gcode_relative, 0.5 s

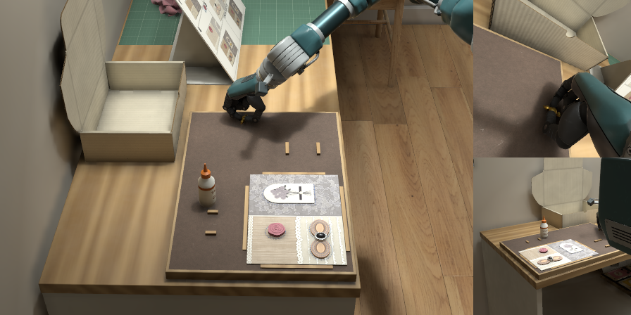R 565 -327 801, 0 0 -100, 92 -40 0, 1, tips 18 34 106, 19 56 108, 7 44 65, -10 41 58, -22 41 52. Base. Camera 507 1067 1833, 4 -77 -63, -100 -3 -3

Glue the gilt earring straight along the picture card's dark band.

G91 G1 X-18.6 Y38.3 Z27.7 A0.2 B0.1 C3.6 S0.0
